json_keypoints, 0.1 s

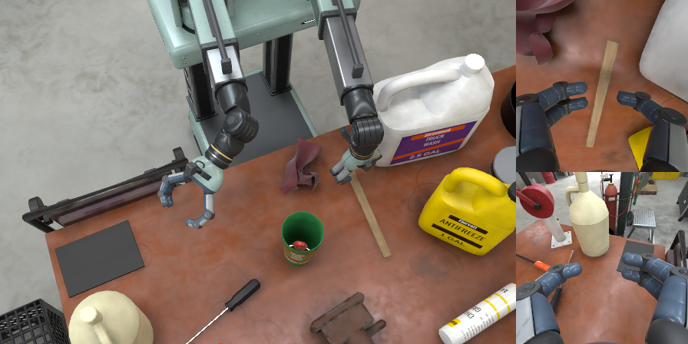R 644 -437 241, 38 -79 -47, -91 -42 -3, 52, tips 0 -35 132, 12 33 133, -12 34 133. L 633 39 73, -6 8 -100, -7 99 8, 37, tips 0 28 130, 12 -26 130, -12 -26 130. Camera 1124 -433 1362, -41 16 -90, 38 93 0
{"right": {"points": [597.3, -341.5, 297.3, 676.1, -421.6, 241.9, 610.9, -451.9, 239.7], "thumb": [0.0, -35.3, 131.9], "index": [11.5, 33.5, 132.5], "middle": [-11.5, 34.1, 133.2]}, "left": {"points": [640.0, 29.6, 192.1, 631.0, 67.3, 75.0, 635.2, 10.6, 70.4], "thumb": [0.0, 28.1, 129.6], "index": [11.5, -26.1, 130.5], "middle": [-11.5, -26.1, 130.5]}}

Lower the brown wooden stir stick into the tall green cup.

{"right": {"points": [597.2, -341.3, 297.4, 676.1, -421.3, 242.0, 610.9, -451.6, 239.7], "thumb": [0.0, -35.1, 131.9], "index": [11.5, 34.1, 132.5], "middle": [-11.5, 34.4, 133.6]}, "left": {"points": [627.3, 40.7, 165.4, 617.6, 77.4, 48.1, 606.7, 21.5, 45.3], "thumb": [0.0, 27.6, 129.6]}}
